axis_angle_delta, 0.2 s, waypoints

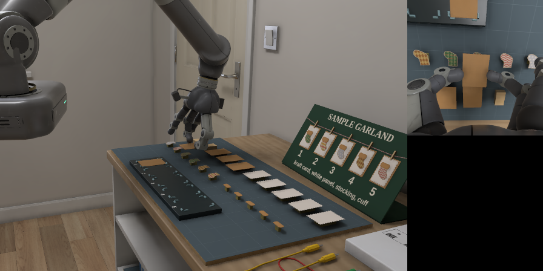R 501 269 54, -21 -2 -98, -27 96 3, 42, tips 0 -34 158, 30 116 163, 0 32 161, -30 117 164. Base. Camera 334 -977 427, 15 95 -26, 99 -15 2

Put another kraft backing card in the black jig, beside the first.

position: -3.0 -3.9 0.1; rotation: -0.70 0.71 0.00 0.3; gripper: 2.7; thumb: 0.0 0.2 -0.1; index: 0.0 0.0 0.0; middle: 0.0 -0.3 -0.1; ring: 0.0 0.0 -0.1
base: 0.0 0.0 0.0
